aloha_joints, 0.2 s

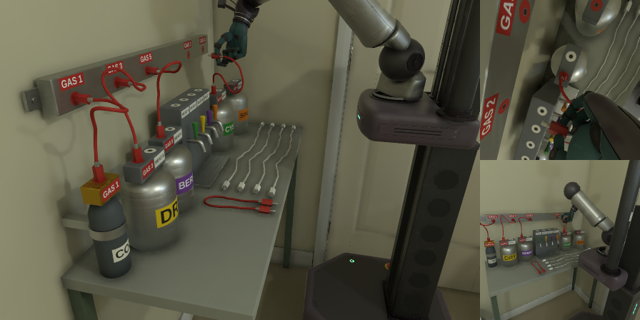R joints -30 50 -77 90 -102 -89 -126, 598 -12 334, 37 84 -40, -1 -42 -91, 2, tips 18 34 106, 18 58 107, 7 45 63, -10 43 56, -22 41 51. Torso joints 699. Base. Camera 250 1084 508, 22 -88 -41, -97 -24 0
[-0.528, 0.873, -1.340, 1.573, -1.773, -1.561, -2.203, 0.03, 0.018, 0.034, 0.106, 0.018, 0.058, 0.107, 0.007, 0.045, 0.063, -0.010, 0.043, 0.056, -0.022, 0.041, 0.051, 0.699, 0.000, 0.000, 0.000]

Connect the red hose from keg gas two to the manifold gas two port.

[-0.463, 0.918, -1.289, 1.453, -1.738, -1.561, -2.153, 0.00, 0.021, 0.055, 0.092, 0.023, 0.037, 0.094, 0.007, 0.045, 0.063, -0.011, 0.043, 0.056, -0.022, 0.041, 0.051, 0.699, 0.000, 0.000, 0.000]
